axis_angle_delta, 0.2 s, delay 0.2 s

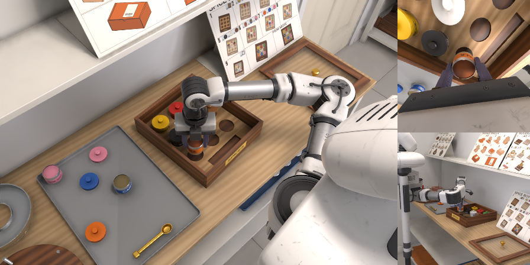R 610 -74 79, -1 1 -100, -71 -71 0, 48. Base. Camera 205 351 967, 39 -42 -82, -73 -68 1

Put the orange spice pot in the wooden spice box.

position: 0.0 0.0 -3.8; rotation: 0.11 -0.95 0.29 0.2; gripper: 3.8
base: 0.0 0.0 0.0
